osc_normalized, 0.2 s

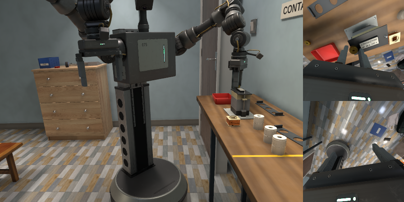R 448 -472 1064, 0 0 -100, 0 -100 0, 110. L 541 180 956, 0 0 -100, 19 -98 0, 33. Base. Camera 1037 -747 1160, -76 60 -27, 63 78 -5

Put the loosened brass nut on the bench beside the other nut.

[0.000, 0.000, 0.000, 0.000, 0.000, 0.000, -1.00, 0.000, 0.003, 0.001, -0.006, -0.002, -0.663, 0.40, 0.000, 0.000, 0.000]
